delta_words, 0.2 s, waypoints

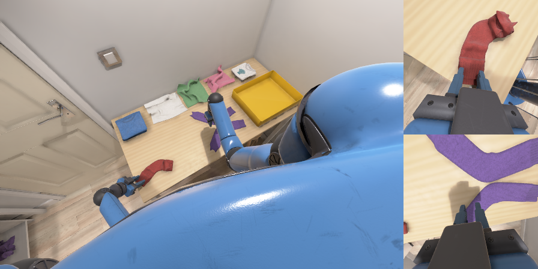R 67 829 492, 0 100 0, 90 0 43, 22. L -355 907 159, 33 82 46, 82 -1 -58, 34. Base. Camera 940, 0 89 45, 100 0 0

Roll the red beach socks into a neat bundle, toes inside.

R right 0 L right 5 away 6 tipaway 0
